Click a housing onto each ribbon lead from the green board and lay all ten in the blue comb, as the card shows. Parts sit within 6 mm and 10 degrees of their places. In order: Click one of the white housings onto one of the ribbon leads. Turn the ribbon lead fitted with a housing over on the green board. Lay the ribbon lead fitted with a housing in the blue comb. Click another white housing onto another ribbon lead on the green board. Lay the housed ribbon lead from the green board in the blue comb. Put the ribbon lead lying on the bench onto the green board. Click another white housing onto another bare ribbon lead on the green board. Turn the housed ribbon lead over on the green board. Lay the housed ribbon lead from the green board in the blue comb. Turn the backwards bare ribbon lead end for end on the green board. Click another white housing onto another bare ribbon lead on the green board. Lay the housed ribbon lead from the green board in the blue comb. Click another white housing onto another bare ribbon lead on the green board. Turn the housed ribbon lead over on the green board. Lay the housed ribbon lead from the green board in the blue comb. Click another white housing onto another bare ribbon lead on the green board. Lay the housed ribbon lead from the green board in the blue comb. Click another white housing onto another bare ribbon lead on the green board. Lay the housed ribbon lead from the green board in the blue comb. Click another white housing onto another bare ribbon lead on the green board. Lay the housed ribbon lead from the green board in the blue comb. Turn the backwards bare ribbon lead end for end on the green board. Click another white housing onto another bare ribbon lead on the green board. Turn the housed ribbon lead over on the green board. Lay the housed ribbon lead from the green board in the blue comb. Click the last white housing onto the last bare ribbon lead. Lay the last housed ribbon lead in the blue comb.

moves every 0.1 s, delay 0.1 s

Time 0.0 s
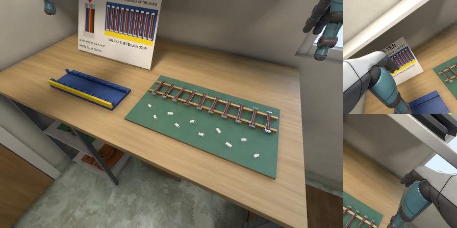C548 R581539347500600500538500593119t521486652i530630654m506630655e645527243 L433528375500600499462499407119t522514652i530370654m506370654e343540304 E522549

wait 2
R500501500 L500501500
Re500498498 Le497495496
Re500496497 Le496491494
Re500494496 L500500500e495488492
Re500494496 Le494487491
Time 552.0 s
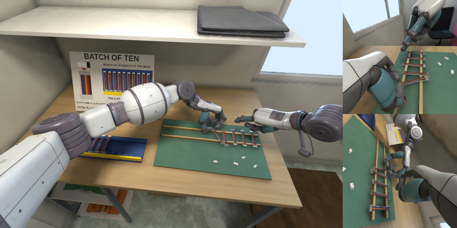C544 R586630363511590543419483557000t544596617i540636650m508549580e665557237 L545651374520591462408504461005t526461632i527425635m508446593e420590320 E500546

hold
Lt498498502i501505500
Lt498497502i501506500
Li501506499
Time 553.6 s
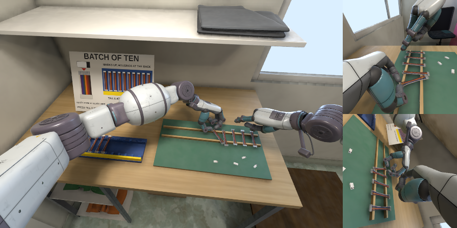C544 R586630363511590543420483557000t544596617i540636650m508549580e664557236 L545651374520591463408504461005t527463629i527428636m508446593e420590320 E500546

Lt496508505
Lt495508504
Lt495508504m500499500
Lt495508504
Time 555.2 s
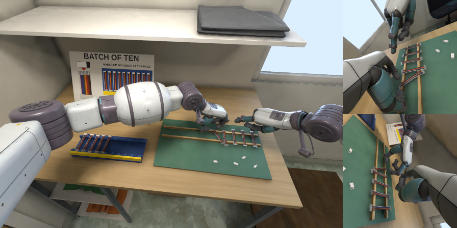C544 R586630363511590543420483557000t544596617i540636650m508549580e664557236 L543647372506600502406507467015t523469634i526421635m508445593e410580322 E500546

L500500501500501500500t501495499
L500500500t500496500
hold
Lt500501500i500501500
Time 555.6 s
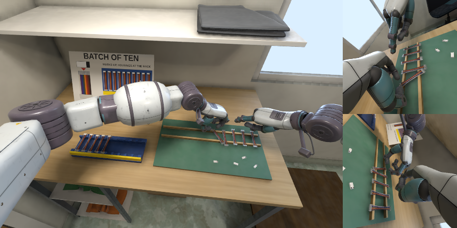C544 R586630363511590543420483557000t544596617i540636650m508549580e664557236 L543647372507600502406507467010t524464633i526421635m508445593e411580322 E500546

L501499498t500498500i500504500
L502499496500501500500t500497500
L505499493500503499500t500496500
L508501489500505499500t500496500
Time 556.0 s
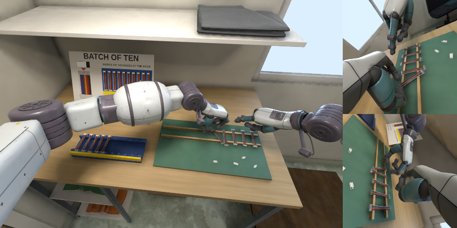C544 R586630363511590543420483557000t544596617i540636650m508549580e664557236 L544646370507600502405507469006t524461633i526424635m508445593e411580322 E500546

L509504487500505499500t500500499i500501499
L508507488500505499500t501498499i501504499m500500497
L505507492500504499500t500499500i500501500m500500501
L503507496t500499500m500500501
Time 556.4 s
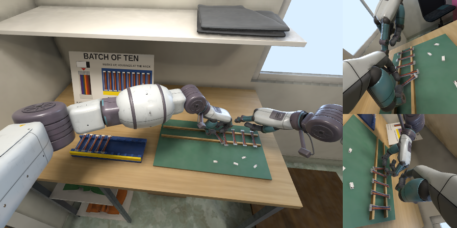C544 R586630363511590543420483557000t544596617i540636650m508549580e664557236 L547648366508600501403508476003t525459633i527427634m508445591e412582321 E500546

L501507499
L500507500i500499501
L500505500
L500504500
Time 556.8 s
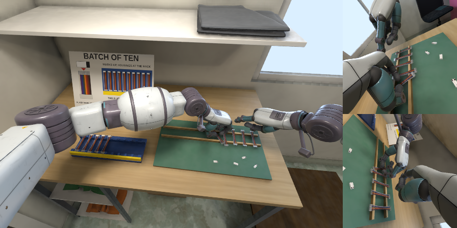C544 R586630363511590543420483557000t544596617i540636650m508549580e664557236 L548651365509600501403509476003t524459633i527425635m508445593e413583321 E500546

L500503500
Lt500500501
hold
hold
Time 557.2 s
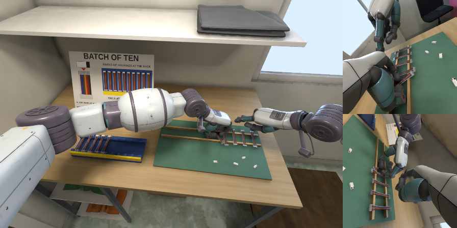C544 R586630363511590543420483557000t544596617i540636650m508549580e664557236 L548652365509600501403509476003t524459633i527425636m508445593e413584321 E500546

L500500501500501500500t500499500i500502500
Lt500495500i501505500
hold
Lt500495500i501505500
Lt500501499i500501499
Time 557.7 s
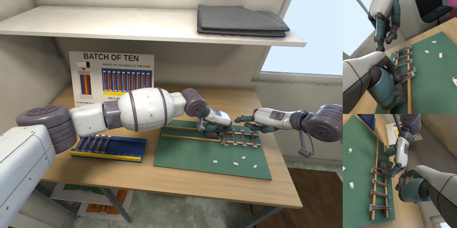C544 R586630363511590543420483557000t544596617i540636650m508549580e664557236 L548652366509600501403509477000t524455634i528429636m508445593e413584321 E500546

Lt500499498i500502498m500500499
Lt500498498i500503498m500501496
hold
Lm500500496
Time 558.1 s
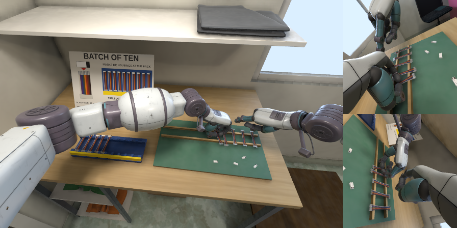C544 R586630363511590543420483557000t544596617i540636650m508549580e664557236 L548652366509600501403509477000t524455633i528431635m509446590e413584321 E500546

Lt500497499m500500496
Lm500500496
Lt501497499m500500496
Li500502499m500500497
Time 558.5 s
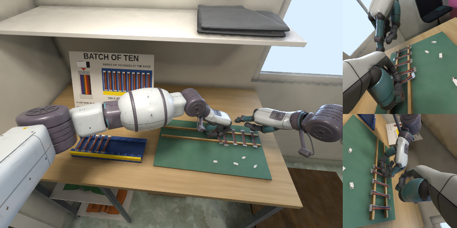C544 R586630363511590543420483557000t544596617i540636650m508549580e664557236 L548651366509600501403509477000t524454632i527431635m509446585e413584321 E500546

Lt501498500m500499497
Li500503499
hold
L499496501
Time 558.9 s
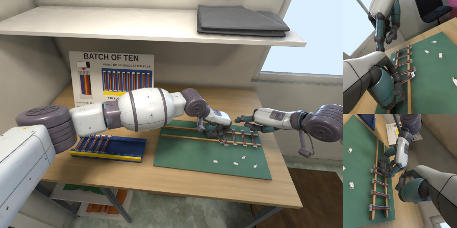C544 R586630363511590543420483557000t544596617i540636650m508549580e664557236 L548651366509600501403509477000t524454632i527431635m509445582e413584321 E500546

L497488501
L488480503500505500500e489485503
L475477505500512500500t500498499i501503498
L462481508500518500500
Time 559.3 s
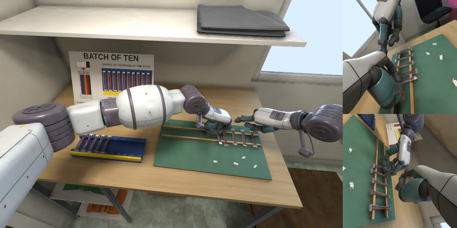C544 R586630363511590543420482557000t544596617i540636650m508549580e664557236 L544646367509600501402509481000t525453632i528433635m509445582e408579321 E500546

L455489509500521500500t500498499
L454500510499522500500i500502500
L456510510499521501500t500498500m500500498
L466516507499515501500
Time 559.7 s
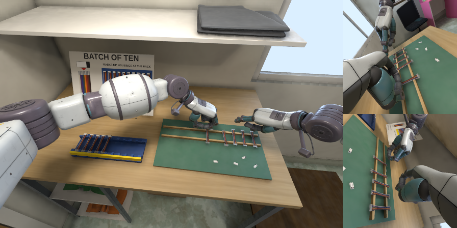C544 R586630363511590543420483557000t544596617i540636650m508549580e665557236 L527643370509600500401509510000t525452632i528434634m509445582e401580319 E500546

L479518505499507501500t500498499i500502499m500499498e497505496
L490517502t500497499e500504498
L497511501m500500499e502503499
L500508500t500500501i500501500m500500501e502503499
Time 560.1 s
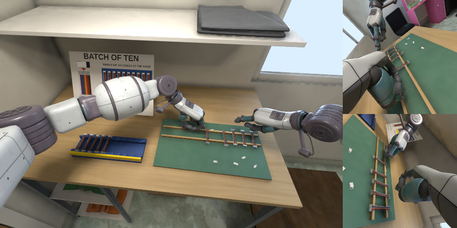C544 R586630363511590543420483557000t544596617i540636650m508549580e664557236 L519649372509600498402509519000t524451632i528434634m509444580e400582317 E500546

L500505500500500500500m500501503e501501500
Lm500501504
Lt500499500m500501504
hold
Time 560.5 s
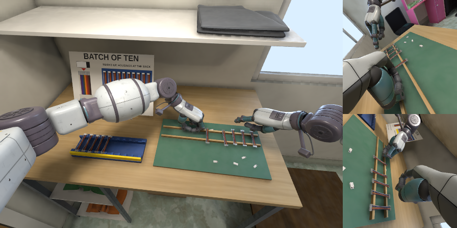C544 R586631363511590543420483557000t544596617i540636650m508549580e664557236 L519651372509600498402509519000t524452633i528434635m509445583e400582317 E500546

hold
L501493497500499500500t500499499m500500501
L504486491500498500500t500502500i500497500m500500503
L510479478500497500500t500508501i499491501m500500506
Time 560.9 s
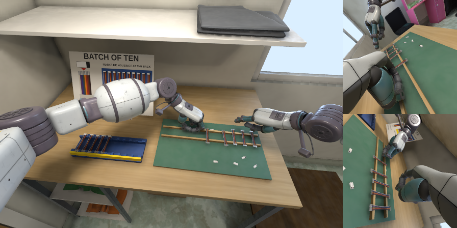C544 R586631363511590543420483557000t544596617i540636650m508549580e664557236 L519649371508600498402509518000t524452633i528434635m509446585e399581317 E500546

L516478464500496501500t500511500i498488500m500500507
L521480455500495501500t500509500i499490500m500501504e489488500
L523486450500494500500m500500503e491490500
L524494448500494500500i500498500e496496500
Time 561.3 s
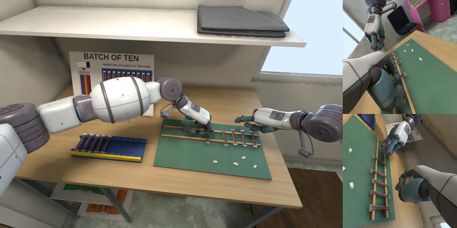C544 R586630363511590543420483557000t544596617i540636650m508549580e664557236 L526641356507600499401507512008t524462633i526422635m509446592e395577317 E500546

L523501448500494500500e500502499
L522512452500495500500
L519520459500495500500
L512524474500496500500
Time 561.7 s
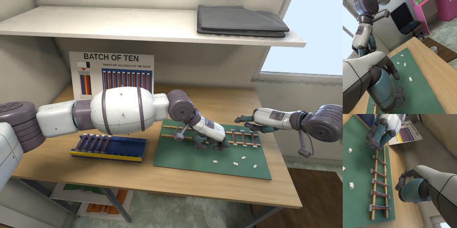C544 R586631363511590543420483557000t544596617i540636650m508549580e664557236 L535643336507600500400507504009t524463633i526421635m509446593e397580316 E500546

L505519489
L501511497
hold
L500501500
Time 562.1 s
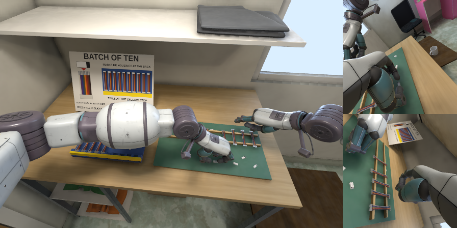C544 R586631363511590543420483557000t544596617i540636650m508549580e664557236 L538650331507600500400507501009t524463633i526421635m509446593e397584315 E500546

hold
hold
hold
L505502504499499500500
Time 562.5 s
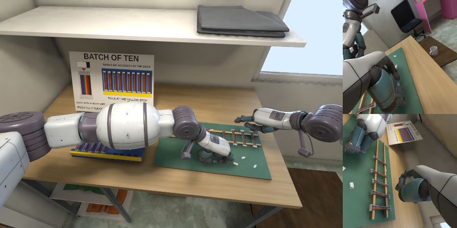C544 R586631363511590543420483557000t544596617i540636650m508549580e664557236 L538650331507600500400507501009t524463633i526421635m509446593e397584315 E500546

L510505507
L509507506
L505507503500499500500
L501507501
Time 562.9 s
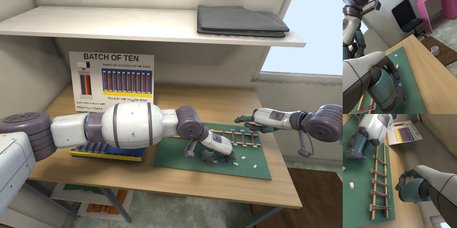C544 R586631363511590543420483557000t544596617i540636650m508549580e664557236 L541652333507600499400507500009t524463633i526421635m509446593e401586316 E500546

L500506501
L500504500
hold
hold
Lt500496501i500503500
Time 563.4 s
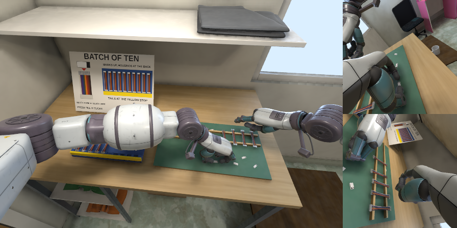C544 R586631363511590543420483557000t544596617i540636650m508549580e664557236 L541654333507600499400507500009t524463633i526421635m509446593e401587315 E500546

Lt500495500i500505500
Lt500495500
Lt500497500i501505500
Li501505500
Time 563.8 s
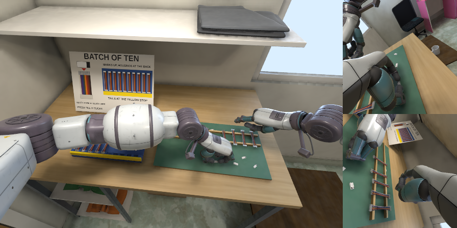C544 R586631363511590543420483557000t544596617i540636650m508549580e664557236 L541654333507600499400507500003t524459633i527426635m509446593e401587315 E500546

Lt500502500i500501500
Lt500499499i500502498m500500499
Lm500500496
Lt500496499i500503499
Li501504499m500500496
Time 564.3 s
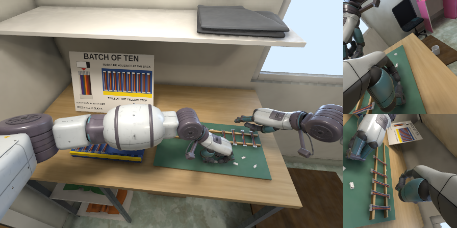C544 R586631363511590543420483557000t544596617i540636650m508549580e664557236 L541654333507600499400507500003t524460632i527427635m509446590e401587315 E500546

Lt501496499m500500496
Lt501495499i501505498m500500496
Li501506498m500500496
Lt501494498m500500496
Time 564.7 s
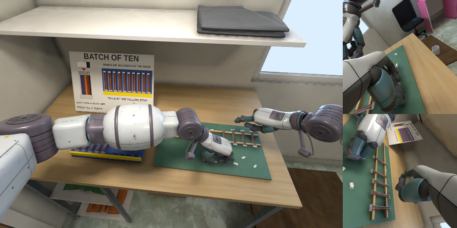C544 R586631363511590543420483557000t544596617i540636650m508549580e664557236 L541654333507600499400507500003t524460633i527427635m509446586e401587315 E500546

hold
Lt501493498i501507497m500500497
hold
Lm500499497
hold
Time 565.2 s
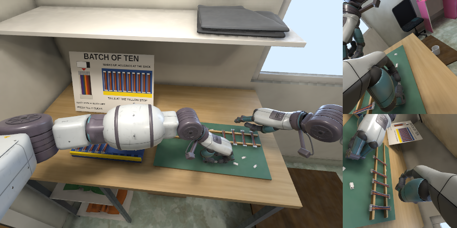C544 R586631363511590543420483557000t544596617i540636650m508549580e664557236 L541653333507600499400507500003t524460633i527427636m509446581e401587315 E500546

L500501500
L500499500
L500496500e499494503
L500491500
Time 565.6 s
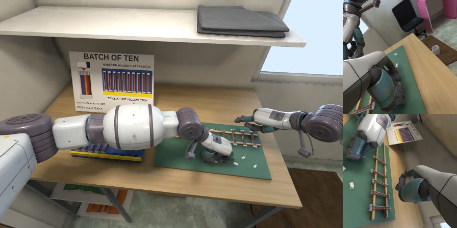C544 R586631363511590543420483557000t544596617i540636650m508549580e664557236 L541653333507600499400507500003t524459633i527427636m509445579e401586316 E500546

L499486502
L499484505499500500500
L499482516498500500500
L498481533497500500500
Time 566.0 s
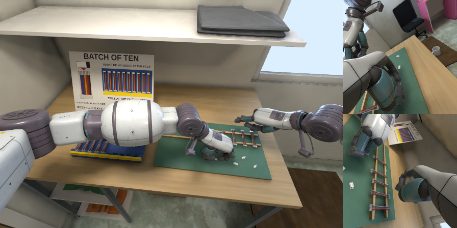C544 R586630363511590543420483557000t544596617i540636650m508549580e664557236 L541647335507600499400507500003t524459633i527427636m509445579e401582317 E500546

L497482548496500500500
L496488556496500500500
L496494558496500501500e519493510
L497499559496500501500e524495510
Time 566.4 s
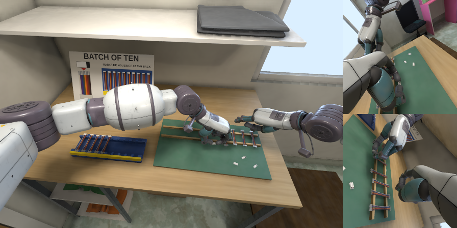C544 R586630363511590543420483557000t544596617i540636650m508549580e664557236 L539641354507600494400507499003t524459633i527427636m509445579e406578321 E500546

R496500500 L498505558496499500500e528500508
R490501500 L499514553496499500500e532506506
R478503500 L500519541e529508504
R465505501 L501521523499500501500e520508502
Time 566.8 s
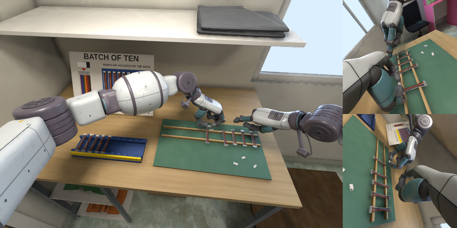C544 R583631363511590543420483557000t544596617i540636650m508549580e663560238 L538645377507599487400507498003t524459633i527427636m509445579e418580324 E500546

R456506501 L501515508
R452507501 L500508501
R459507501
R471507501
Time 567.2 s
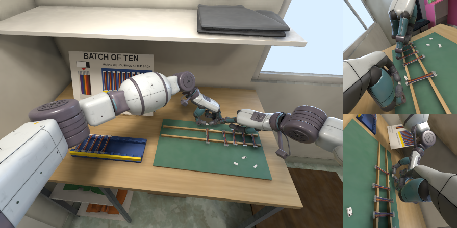C544 R566633363511590542420483557000t544596617i540636650m508549580e658572246 L538649380506599486400506498003t524459633i527427636m509445579e421581324 E500546

R485504501
R494502501
hold
hold
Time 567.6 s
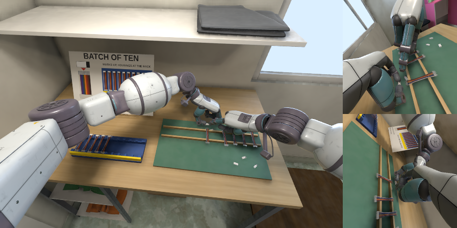C544 R560635364511590542420483557000t544596617i540636650m508549580e656576248 L538649380506599487400506498003t524459633i527427636m509445579e421581324 E500546

hold
R497511499 L500501500501500500500
R494521499 L500501500502499500500
R494525499 L499502500503499500500
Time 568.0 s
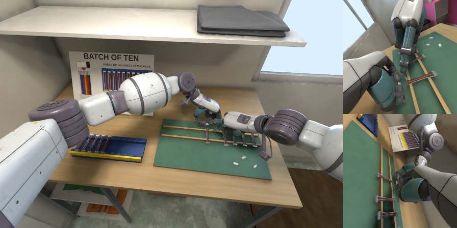C544 R559639364511590542420483557000t544596617i540636650m508549580e655579248 L538650380506599488400506498003t524459633i527427636m509445579e420581324 E500546

R496520500 L499501501504500500500
R498515499 L498502501504500501500
R499511499 L499502500504500501500
R500507500 L499501500
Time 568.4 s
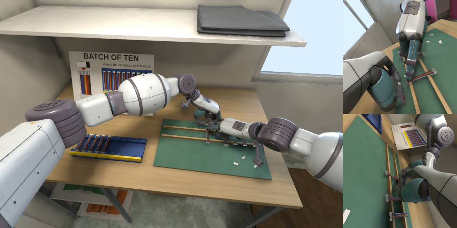C544 R558646364511590543420483557000t544596617i540636650m508549580e654582248 L538650381505600494400505498003t524459633i527427636m509445579e419581323 E500546

R500505500
R500504501
R500503503
R500503504
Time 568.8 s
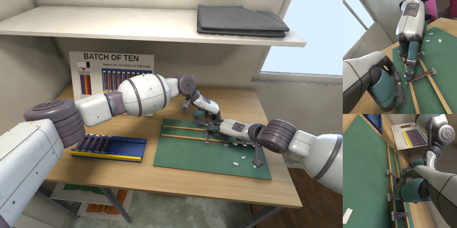C544 R558647364510590543420482557000t544596617i539637649m508549580e653583248 L538650381505600494400505498003t524459633i527427636m509445579e418581323 E500546

R501502504i501499501
R501499503i501498501
R501496502
R500495498
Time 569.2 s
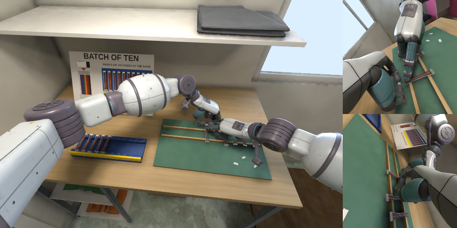C544 R558646365510590543420482557000t544596617i540637650m508549580e653583249 L538650381505600494400505498003t524459633i527427636m509445579e418581323 E500546

R499495495
R499500495
R500504498
R500507500i500501500
